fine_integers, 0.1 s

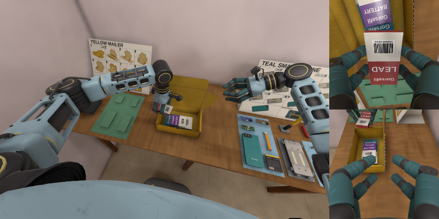R 556 -188 219, 1 82 -58, 100 -2 0, 25, tips 18 -21 131, 19 21 131, -19 21 131, -19 -20 131. L 475 99 125, -1 0 -100, -98 20 1, 46, tips 18 30 130, 19 -32 131, -19 -31 131, -19 31 131. Base. Head 12 55. Camera 125 14 628, 56 12 -82, 21 -98 0
55553,-18819,21919,-16646,-16339,-8581,2519,1845,-2066,13086,1857,2073,13110,-1857,2058,13088,-1857,-2047,13075,47456,9940,12524,19857,-24276,-123,4558,1848,3008,13042,1857,-3171,13080,-1857,-3110,13080,-1857,3077,13087,0,0,0,2088,9594

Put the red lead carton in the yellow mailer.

55540,-18826,21916,-16627,-16330,-8597,2566,1845,-2088,13081,1857,2110,13119,-1857,2095,13097,-1857,-2084,13085,47615,3422,11865,21622,-22760,47,3062,1847,1700,12775,1857,-1022,12515,-1857,-955,12516,-1857,944,12527,-8,3,0,2084,9594
